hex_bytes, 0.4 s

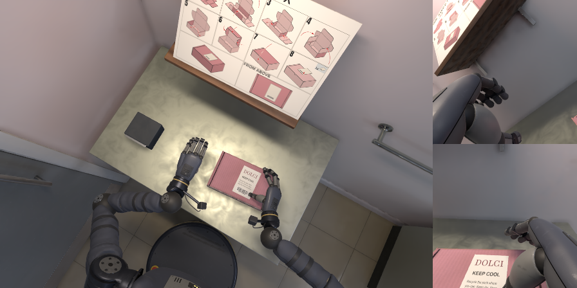R 163 1112 96, -41 69 60, 60 -29 74, 96, tips -1 -11 120, 21 102 125, 4 104 125, -13 104 122, -27 102 104. L -54 1047 206, 22 70 68, -37 71 -60, 56, tips 15 -11 124, 21 -82 125, 4 -83 126, -13 -83 121, -28 -85 109. Base. Camera 1231, 0 98 22, 100 0 0

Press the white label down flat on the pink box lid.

5E69A55398008008000008D98188318008008008008008008008008008008008008008008008008008006A8800800800800800800800800800800800800800800800800800800
